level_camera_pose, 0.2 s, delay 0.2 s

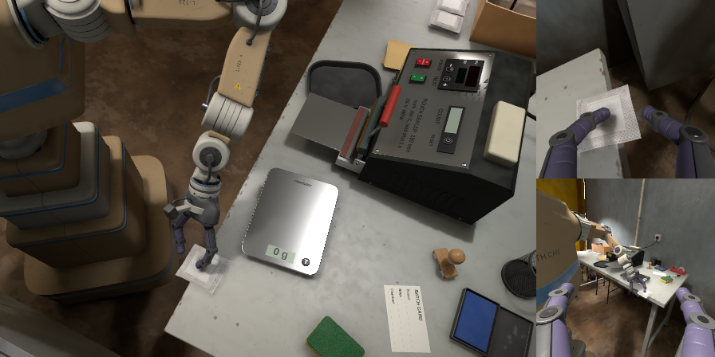R -595 497 215, 96 7 29, 29 -6 -95, 126, tips 0 -74 146, 0 74 147. L -128 785 224, -21 75 -63, -77 27 58, 40, tips 0 29 146, 0 -28 147. Camera 798, 4 89 46, 100 -4 0
R351624304596507529529494405126t500500500i500500500 L468696306479575437423527558040t500500500i500500500

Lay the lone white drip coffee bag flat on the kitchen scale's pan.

L469698306482568429440550563040
